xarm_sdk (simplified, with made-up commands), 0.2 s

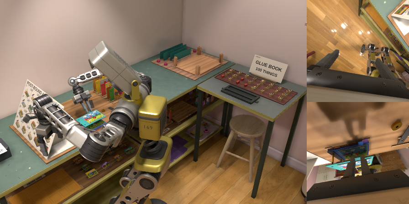R 421 -219 86, -56 32 -76, -50 -87 0, 16. L 271 379 329, 0 0 -100, 0 -100 0, 110. Base. Camera -422 1243 1185, 23 -81 -54, -96 -27 -1
right.set_servo_cartesian([420.9, -219.0, 86.0, -179.9, 40.2, -29.7])
right.set_gripper_position(127)
left.set_servo_cartesian([271.1, 378.6, 329.1, 180.0, 0.0, 0.1])
left.set_gripper_position(850)
base.move(0.0, 0.0, 0.0)

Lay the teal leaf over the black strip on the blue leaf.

right.set_servo_cartesian([421.0, -219.0, 77.9, -180.3, 40.7, -30.0])
right.set_gripper_position(111)
left.set_servo_cartesian([271.1, 378.5, 329.1, 180.0, -0.1, 0.1])
